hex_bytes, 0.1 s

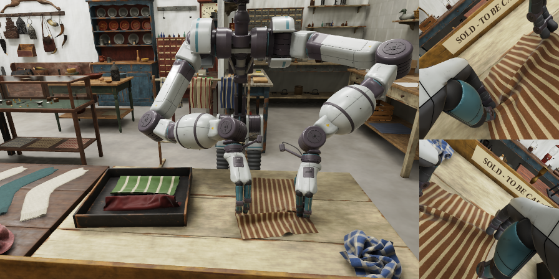R 100 550 824, 0 100 0, 3 0 -100, 61, tips 21 17 153, 30 99 155, 6 99 155. L 304 581 805, 1 100 0, 24 0 97, 0, tips 19 -46 154, 26 -64 155, 6 -64 155. Base. Camera 1402, -1 36 93, 100 2 0

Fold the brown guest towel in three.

7FD8227FA8008008007C0800800800800800800800800800800800800800800800FFF800800800800800800800800800800800800
